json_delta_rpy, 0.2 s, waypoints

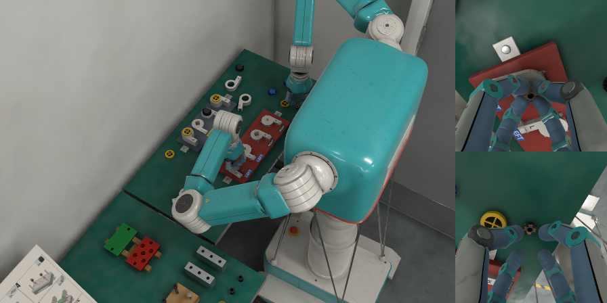R 268 -224 845, -1 1 -100, -89 46 1, 26, tips 0 -20 123, 20 0 123, 0 19 123, -19 0 123. L 343 101 838, 0 -1 -100, 95 31 -1, 10, tips 0 11 123, 12 0 122, 0 -12 122, -12 0 123. Base. Camera -232 948 2415, 32 -46 -83, -86 -50 -6

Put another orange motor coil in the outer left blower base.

{"right": {"position": {"x": 0.4, "y": 0.2, "z": -0.1}, "thumb": {"thumb_x": 0.0, "thumb_y": 0.4, "thumb_z": 0.8}, "index": {"index_x": -0.1, "index_y": 0.0, "index_z": 0.0}, "middle": {"middle_x": 0.0, "middle_y": 0.2, "middle_z": -0.2}, "ring": {"ring_x": 0.1, "ring_y": 0.0, "ring_z": -0.1}}, "left": {"position": {"x": 0.7, "y": 0.5, "z": 1.7}, "rotation": {"roll": 0.1, "pitch": 0.0, "yaw": 0.1}, "grip": 0.00, "thumb": {"thumb_x": 0.0, "thumb_y": -5.7, "thumb_z": -2.9}, "index": {"index_x": -7.6, "index_y": 0.0, "index_z": -3.7}, "middle": {"middle_x": 1.0, "middle_y": 10.1, "middle_z": -4.9}, "ring": {"ring_x": 7.8, "ring_y": 0.0, "ring_z": -3.8}}}
